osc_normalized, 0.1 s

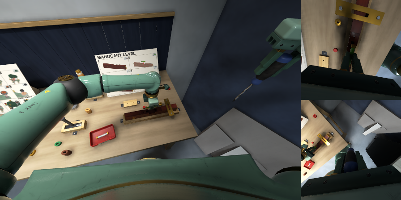R 334 -373 432, 0 -2 -100, -30 -95 2, 29. L 428 -33 113, 0 -1 -100, -99 -14 0, 10. Base. Head -4 54. Camera 108 -5 627, 58 -4 -81, -6 -100 0

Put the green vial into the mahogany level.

[0.000, 0.000, 0.000, 0.000, 0.000, 0.000, 1.00, -0.001, 0.000, -0.040, 0.000, 0.000, 0.000, 0.87, 0.000, 0.000, 0.000, 0.000, 0.000]
